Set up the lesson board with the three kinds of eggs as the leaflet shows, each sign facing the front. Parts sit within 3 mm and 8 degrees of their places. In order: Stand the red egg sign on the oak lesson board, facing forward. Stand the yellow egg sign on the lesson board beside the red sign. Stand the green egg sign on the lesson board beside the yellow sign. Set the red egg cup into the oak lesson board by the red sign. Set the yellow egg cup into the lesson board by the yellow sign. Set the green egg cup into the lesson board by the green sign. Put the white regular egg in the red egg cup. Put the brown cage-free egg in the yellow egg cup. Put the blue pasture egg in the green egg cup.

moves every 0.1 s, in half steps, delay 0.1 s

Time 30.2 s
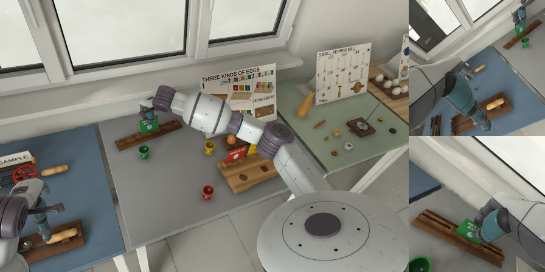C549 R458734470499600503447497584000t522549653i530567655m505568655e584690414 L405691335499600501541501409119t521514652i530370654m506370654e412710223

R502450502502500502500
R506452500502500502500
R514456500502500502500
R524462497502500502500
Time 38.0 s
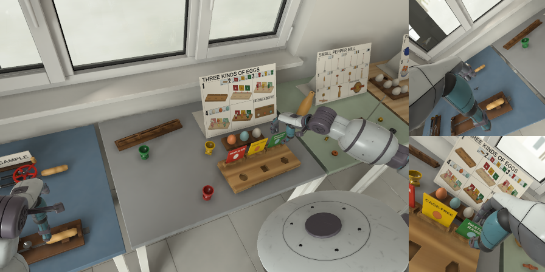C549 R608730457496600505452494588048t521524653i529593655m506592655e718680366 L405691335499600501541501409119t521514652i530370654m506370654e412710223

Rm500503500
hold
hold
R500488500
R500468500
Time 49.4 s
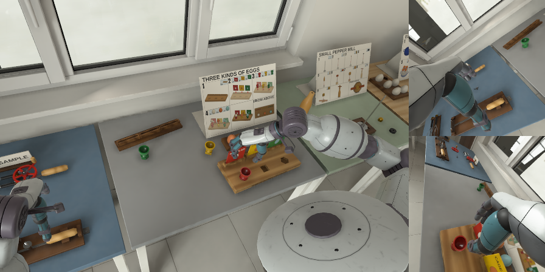C549 R561717416498600500403498525061t522517653i530598655m506598655e698686389 L405691335499600501541501409119t521514652i530370654m506370654e412710223

R458480547502520500500
R452486554500522500500
R448494560500522500500
R448502560500522500500
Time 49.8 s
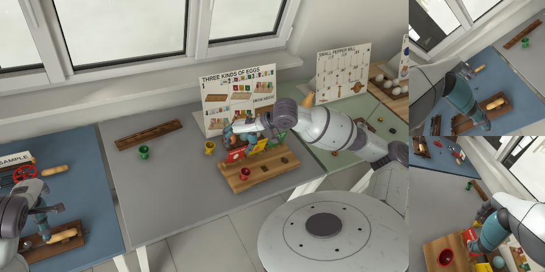C549 R551714428498600500409498541061t522517653i530598655m506598655e686686398 L405691335499600501541501409119t521514652i530370654m506370654e412710223

R452510556502522500500e447504534
R456518551502522500500e449504530
R457526545502522500500e455508525
R459536541500522500500
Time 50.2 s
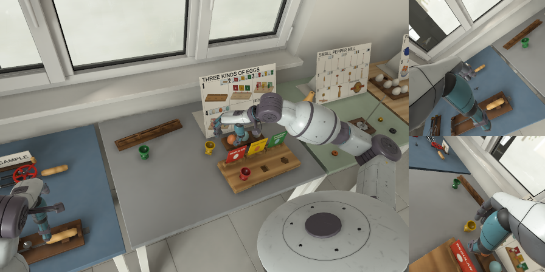C549 R543716437499600500415499553061t522517653i530598655m506598655e678686403 L405691335499600501541501409119t521514652i530370654m506370654e412710223

R461546537500522500500
R461556533500522500500
R463566531502524500500
R463570527502524500500
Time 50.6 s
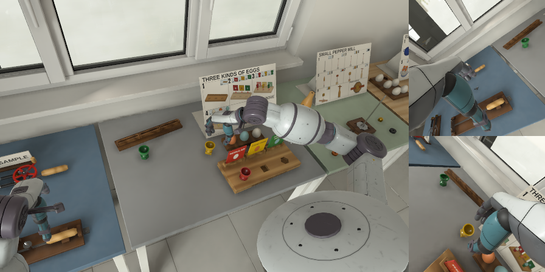C549 R535725445499600499424500565061t522517653i530598655m506598655e668690408 L405691335499600501541501409119t521514652i530370654m506370654e412710223

R471560521500518500500
R480540515500512500500e478512507
R492520508
R498506500502502500500
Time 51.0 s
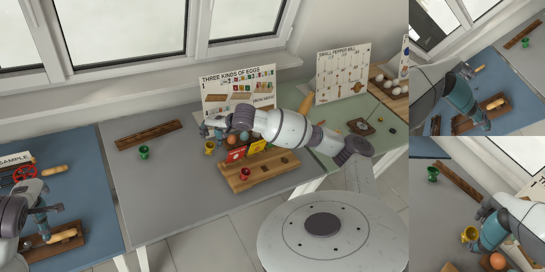C549 R530736449500600499433501574061t522517653i530598655m506598655e661695410 L405691335499600501541501409119t521514652i530370654m506370654e412710223

hold
hold
R500504500m500499500
R500520498t500504500i500496500m500496500
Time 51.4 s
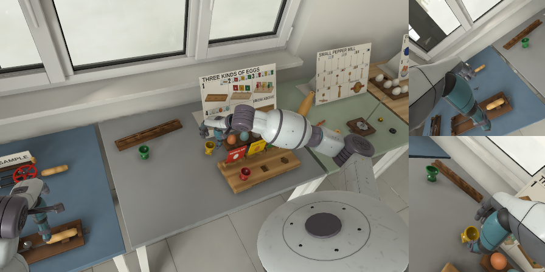C549 R530736449500600500433500574061t522517653i530598655m506598655e661695410 L405691335499600501541501409119t521514652i530370654m506370654e412710223

R498536496t500505500i500495500m500494500
R498542498t500505500i500495500m500494500
R498534500t500504500i500495500m500494500
R500522500t500504500i500495500m500494500
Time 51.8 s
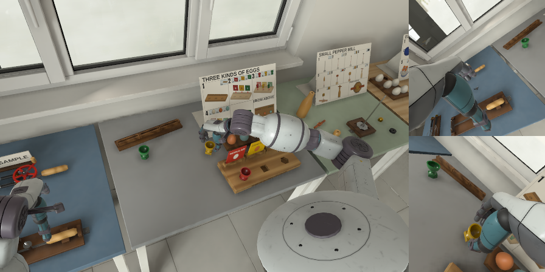C549 R529743448500600500433500574049t522522653i530592655m506591655e661699409 L405691335499600501541501409119t521514652i530370654m506370654e412710223

Rt500504500i500495500m500494500
Rt499504500i500495500m500494500
Rt499504500i500495500m500499500
Rt499500500i500495500
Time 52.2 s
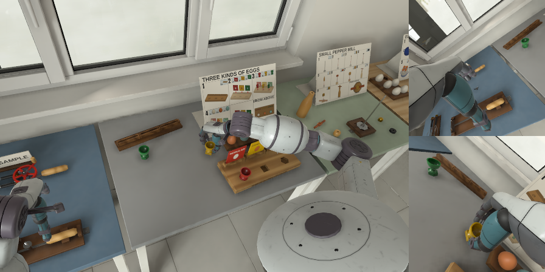C549 R529744448500600500433500574041t521525654i530587655m506586655e661700409 L405691335499600501541501409119t521514652i530370654m506370654e412710223

Rt501509498i500495498m500496498
Rt502519496i499490497m501492497
Rt502520496
Ri499490498m501492498
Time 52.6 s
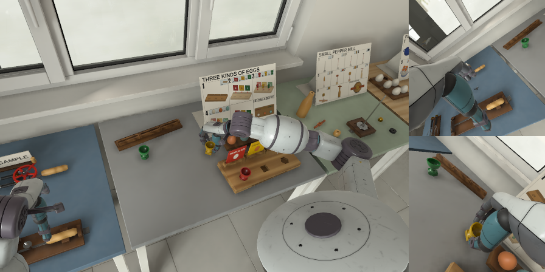C549 R529744448500600500433500574039t522527653i530585654m506585654e661700409 L405691335499600501541501409119t521514652i530370654m506370654e412710223

R500496500i500489498
R502480500500498500500
R502460498500494500500
R508446496502490500500
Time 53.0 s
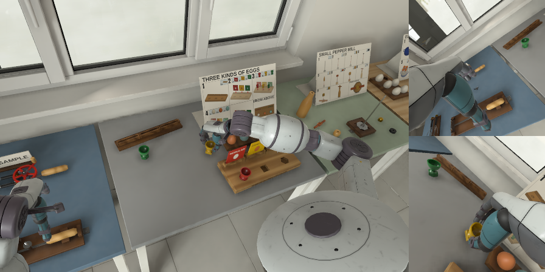C549 R530741448500600500431500573038t522527653i530585654m506585655e661698409 L405691335499600501541501409119t521514652i530370654m506370654e412710223

R514442494502486500500t501520496i499489497e520468497
R526438491500486502500t501522495i499487497m500491498
R536430489500484502500t501525494i499486496m500491497
R549426482500482502500t501526494i499485496m500490497
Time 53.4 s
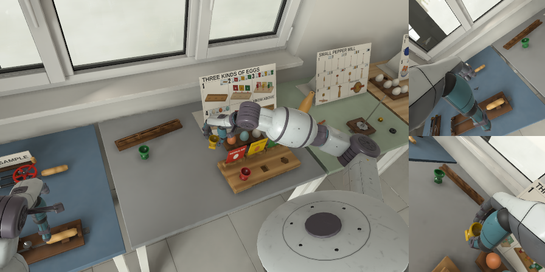C549 R533730447499600501426499567038t522527653i530585654m506585655e665693409 L404691335499600501541501409119t521514652i530370654m506370654e412710223

R557420478502480502500
R563426476502480500500
R561434476502482500500e557466472
R559446476500484500500
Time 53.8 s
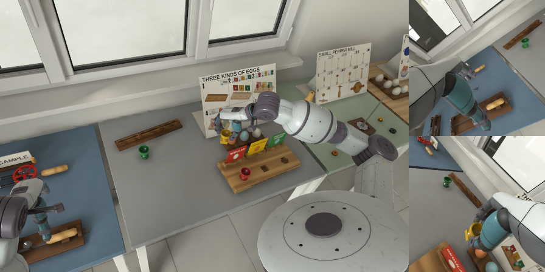C549 R545715442498600503417497556038t522527653i530585654m505585655e676688404 L405691335499600501541501409119t521514652i530370654m506370654e412711223

R557454474498484500500
R557464472498484498500
R557474470500486498500
R555484470500488498500
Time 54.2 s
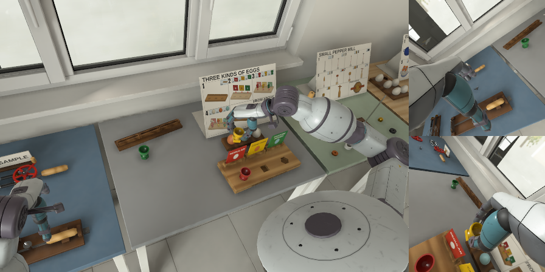C549 R557706436498600503411496546038t522527653i530585654m505585655e689683396 L405691335499600501541501409119t521514652i530370654m506370654e412711223

R555492470498488500500
R551500474496488500500
R549508476498488498500
R547518476498488498500
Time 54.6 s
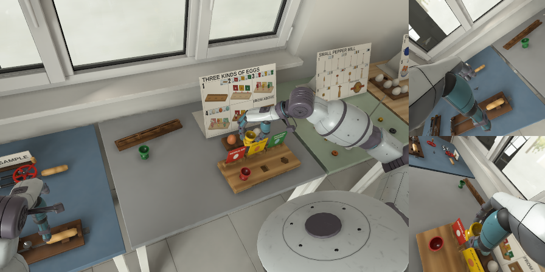C549 R567705431497600502408497539038t522527653i530585654m505585655e697682390 L405691335499600501541501409119t521514652i530370654m506370654e412711223

R547526478498486498500
R547536482498486498500
R550548484498486498500
R554564484496484498500
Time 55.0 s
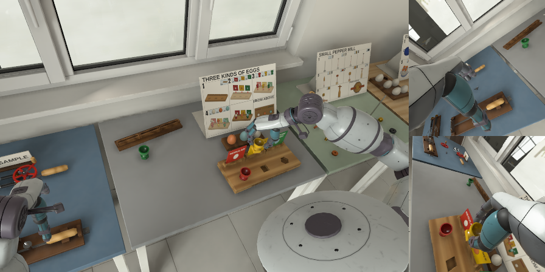C549 R578712427498600502404498529038t522527653i530585654m505585655e707682380 L405691335499600501541501409119t521514652i530370654m506370654e412711223

R558576486498482498500
R556582490498480498500t500525494i500485496
R552580492498482498500
R538566497498486498500
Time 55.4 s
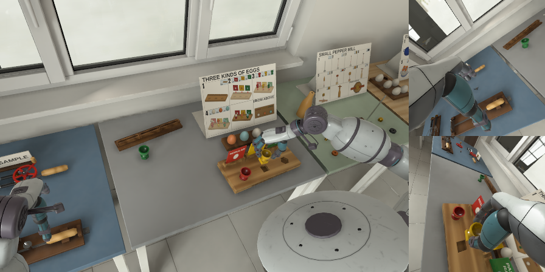C549 R589728424499600500401499516037t522527653i530585654m505585655e715683371 L405691335499600501541501409119t521514652i530370654m506370654e412711223

R526544499500490498500
R512522500
hold
hold
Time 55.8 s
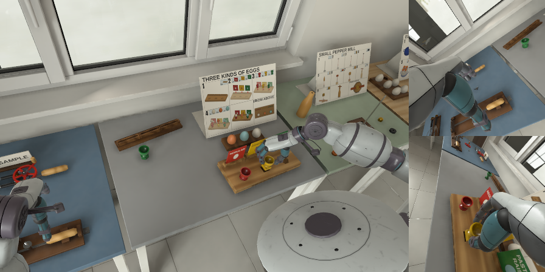C549 R593734424500600500401500512037t522527653i530585654m505585655e716683368 L405691335499600501541501409119t521514652i530370654m506370654e412710223

hold
R498500500
R498506500502496500500
R498510500
R500510500
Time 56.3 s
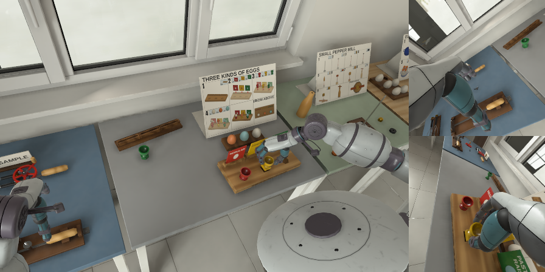C549 R592735424500600501400500510037t522527653i530585654m505585655e716683369 L405691335499600501541501409119t521514652i530370654m506370654e412710223

R500508500
R500508500
R500508500500500502500
R500508500
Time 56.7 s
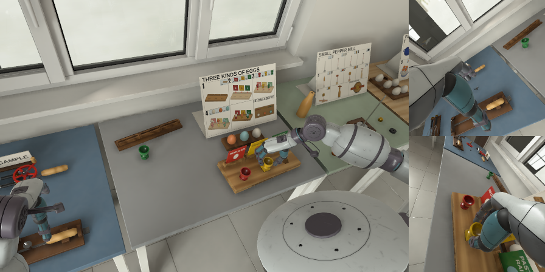C549 R592737424500600501400500510037t522527653i530585654m505585655e716683368 L405691335499600501541501409119t521514652i530370654m506370654e412710223

R500508500e500492500
R500508500
R500508500
R500512498
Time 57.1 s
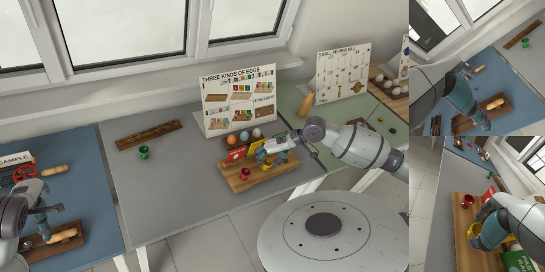C549 R592739424499600501400499510037t522527653i530585654m505585655e716682368 L405691335499600501541501409119t521514652i530370654m506370654e412710223

R500508500
R500504500
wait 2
Rt500513497i499492498m501495498
Rt501500500i500499500m500499500
Rt500499500i500501500m500501500
hold
